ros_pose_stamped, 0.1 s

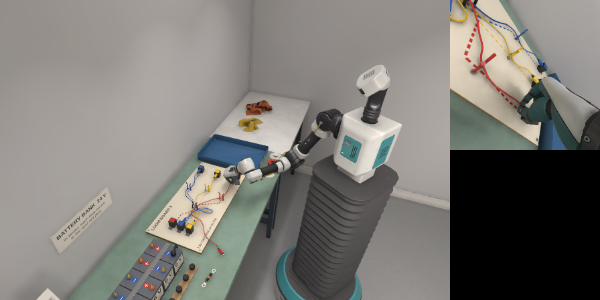R 391 -480 48, -25 -16 -96, 55 -84 0, 0, tips 17 38 125, 17 54 126, 6 45 63, -10 42 57, -22 42 51. Base. Camera 1113 568 1200, -44 -68 -58, -84 55 -1
pose: {position: {x: 0.3909, y: -0.4799, z: 0.0476}, orientation: {x: 0.947, y: 0.283, z: -0.144, w: 0.041}}
gripper: {position: 0.0000}
thumb: {thumb_x: 0.0174, thumb_y: 0.0385, thumb_z: 0.1248}
index: {index_x: 0.0168, index_y: 0.0540, index_z: 0.1259}
middle: {middle_x: 0.0064, middle_y: 0.0445, middle_z: 0.0628}
ring: {ring_x: -0.0102, ring_y: 0.0415, ring_z: 0.0568}
little: {little_x: -0.0217, little_y: 0.0419, little_z: 0.0512}
base: {forward: 0.0000, left: 0.0000, turn_left: 0.000}

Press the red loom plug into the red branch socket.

pose: {position: {x: 0.3819, y: -0.4850, z: 0.0467}, orientation: {x: 0.947, y: 0.281, z: -0.149, w: 0.041}}
thumb: {thumb_x: 0.0186, thumb_y: 0.0678, thumb_z: 0.1113}
index: {index_x: 0.0221, index_y: 0.0258, index_z: 0.1115}
middle: {middle_x: 0.0064, middle_y: 0.0455, middle_z: 0.0630}
ring: {ring_x: -0.0100, ring_y: 0.0424, ring_z: 0.0559}
little: {little_x: -0.0210, little_y: 0.0411, little_z: 0.0519}
